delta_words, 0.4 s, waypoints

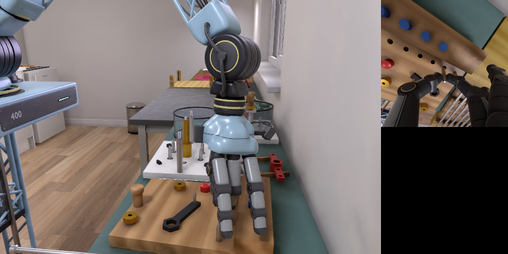R 59 315 533, -7 99 -9, 25 -7 -96, 5, tips 0 -17 175, 30 103 172, 0 12 177, -30 103 173. Camera 406, 0 29 96, 100 1 0

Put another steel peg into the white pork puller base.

R left 11 up 57 away 69 ccw 10 close 5t500515493i500491504m500475488r500497502
